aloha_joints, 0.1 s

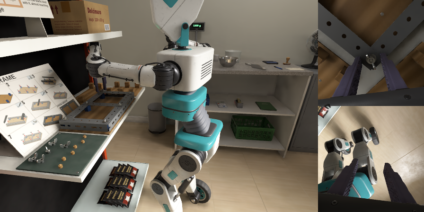R joints 100 81 -73 131 -53 110 -91, 231 -294 107, -26 14 -96, -49 -87 0, 56. L joints 94 16 -80 60 88 -102 -153, 575 113 63, 0 0 -100, 30 95 0, 42. Torso joints 317. Base. Camera -322 892 435, 47 -79 -40, -86 -51 -1
[1.645, 0.271, -1.399, 1.050, 1.537, -1.776, -2.668, 0.33, 1.746, 1.420, -1.281, 2.289, -0.919, 1.922, -1.595, 0.44, 0.317, 0.000, 0.000, 0.000]

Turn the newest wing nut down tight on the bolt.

[1.641, 0.275, -1.394, 1.057, 1.532, -1.773, -2.197, 0.39, 1.744, 1.421, -1.283, 2.290, -0.922, 1.920, -1.597, 0.44, 0.318, 0.000, 0.000, 0.000]
